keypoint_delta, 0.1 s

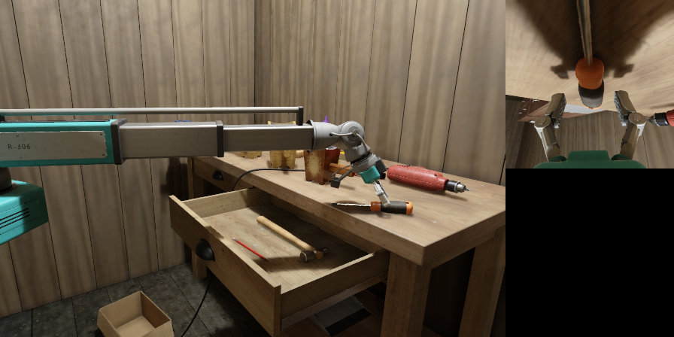R 348 295 809, 52 83 -19, 31 3 95, 54. Camera 488, 0 25 97, 100 0 0

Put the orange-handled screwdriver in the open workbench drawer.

R511504496482513508482512508
